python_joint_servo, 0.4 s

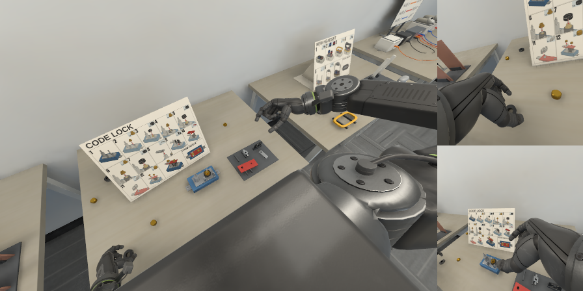R joints 66 119 -86 128 154 -38 -21, 316 -327 334, -7 76 -64, 100 9 0, 29, tips 12 11 104, 13 68 105, 5 36 62, -8 34 55, -19 34 49. L joints 32 70 -108 135 -28 -74 147, 268 228 60, 21 -32 -92, -84 -55 0, 28, tips 13 -11 104, 12 -68 106, 6 -36 62, -8 -34 55, -18 -33 50. Torso joints 829. Base. Camera 112 -37 688, 48 -29 -82, -52 -86 0
right.servo_j([1.149, 2.076, -1.496, 2.227, 2.694, -0.671, -0.367])
right.gripper.move(0.029)
right.move_thumb(0.012, 0.011, 0.104)
right.move_index(0.013, 0.068, 0.105)
right.move_middle(0.005, 0.036, 0.062)
right.move_ring(-0.008, 0.034, 0.055)
right.move_little(-0.019, 0.034, 0.049)
left.servo_j([0.554, 1.225, -1.892, 2.358, -0.497, -1.290, 2.566])
left.gripper.move(0.028)
left.move_thumb(0.013, -0.011, 0.104)
left.move_index(0.012, -0.068, 0.106)
left.move_middle(0.006, -0.036, 0.062)
left.move_ring(-0.008, -0.034, 0.055)
left.move_little(-0.018, -0.033, 0.050)
torso.move(0.829)
base.move(0.000, 0.000, 0.000)

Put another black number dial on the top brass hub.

right.move_middle(0.005, 0.036, 0.061)
right.move_ring(-0.008, 0.034, 0.056)
right.move_little(-0.018, 0.034, 0.049)
left.servo_j([0.501, 1.280, -1.886, 2.314, -0.533, -1.281, 2.674])
left.gripper.move(0.029)
left.move_thumb(0.012, -0.011, 0.104)
left.move_little(-0.017, -0.033, 0.049)
